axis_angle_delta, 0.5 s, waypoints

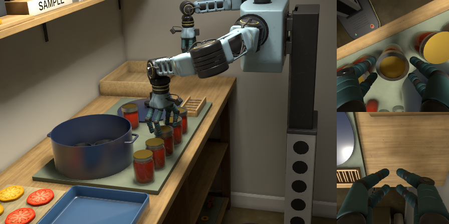R 449 -395 209, 0 0 -100, -1 -100 0, 13, tips 19 -14 131, 19 14 131, -19 14 131, -19 -14 131. L 360 307 128, 1 -1 -100, 40 91 -1, 63, tips 19 40 131, 19 -39 131, -19 -40 131, -19 40 131. Base. Camera -148 1719 777, 30 -88 -37, -95 -30 -6

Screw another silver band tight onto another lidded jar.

right position: 0.0 0.0 0.0; rotation: 0.82 0.57 0.03 0.1; gripper: 1.2; thumb: 0.0 0.0 0.0; middle: 0.0 -0.1 0.0; ring: 0.0 0.0 0.0
left position: 0.0 0.0 -0.8; rotation: 0.00 0.00 1.00 68.5; gripper: 6.3; thumb: 0.1 -0.1 0.0; index: 0.0 0.0 0.0; middle: 0.0 0.0 0.0
base: 0.0 0.0 0.0
